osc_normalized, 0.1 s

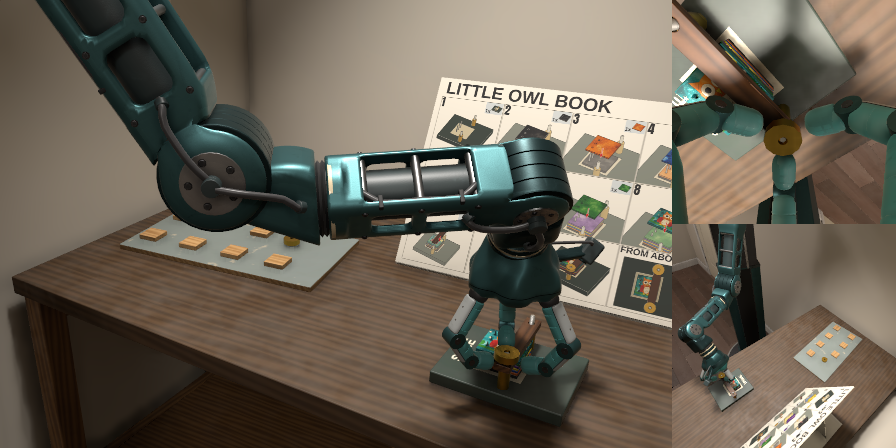R 470 -241 899, 3 -2 -100, -81 -59 -1, 34, tips 0 -26 136, 22 13 136, -22 13 136. Base. Camera -104 -585 1330, 63 68 -39, 74 -67 2

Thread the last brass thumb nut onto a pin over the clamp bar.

[0.007, -0.001, 0.021, -0.007, -0.006, 0.021, 0.53, 0.000, 0.000, 0.000, 0.000, 0.000, 0.000, 0.000, 0.000, 0.000, 0.000, 0.000, 0.000]
